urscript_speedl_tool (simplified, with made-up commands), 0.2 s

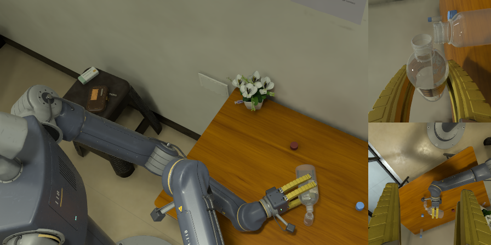R -142 1136 420, 0 100 0, -31 0 95, 110. L 191 1433 615, 91 0 41, 0 100 0, 60. Camera 2272, -14 84 53, 99 16 0

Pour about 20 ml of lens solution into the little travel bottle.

right: speedl(in_tool([0.000, 0.000, 0.000, 0.00, 0.00, 0.00]), a=5)
right: rq_move(0)
left: speedl(in_tool([-0.002, -0.005, -0.001, 0.04, 0.00, 0.07]), a=5)
left: rq_move(134)
